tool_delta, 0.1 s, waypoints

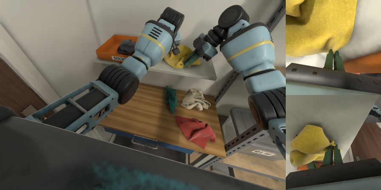R 207 292 478, -49 86 12, -2 13 -99, 5. L 119 296 605, 6 83 56, -99 13 -8, 5. Base. Head 15 47. Camera 1443, 0 73 68, 100 0 0

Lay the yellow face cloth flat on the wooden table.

R501500502501501501499 L499500500499500501501 B500500500
